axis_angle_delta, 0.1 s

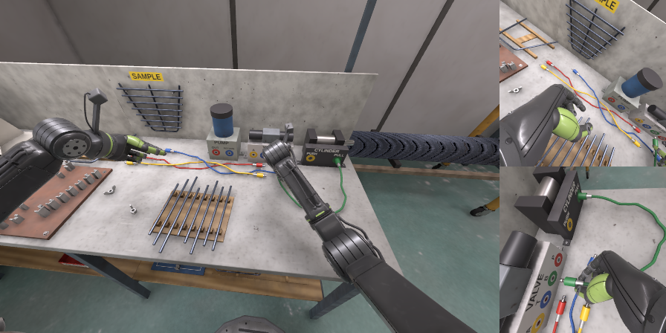R 646 -44 50, 63 38 -67, 1 -87 -49, 1, tips 15 35 124, 16 58 125, 6 44 66, -10 42 59, -22 41 53. L 514 330 202, 38 -69 -61, -66 -67 35, 15, tips 15 -26 124, 15 -67 126, 6 -43 74, -10 -40 66, -21 -39 60. Base. Camera 105 11 552, 72 7 -69, 10 -99 0

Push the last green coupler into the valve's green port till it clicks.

right position: 1.3 0.0 0.1; gripper: 0.0; thumb: 0.0 0.5 -0.2; index: 0.0 -0.5 -0.2; middle: 0.0 0.0 0.1; ring: 0.0 0.0 0.0; little: 0.0 0.0 0.0
left position: 0.0 0.0 0.0; gripper: 1.5; thumb: 0.0 0.0 0.0; index: 0.0 0.0 0.0; middle: 0.0 0.0 0.0; ring: 0.0 0.0 -0.1; little: 0.0 0.0 0.0
base: 0.0 0.0 0.0
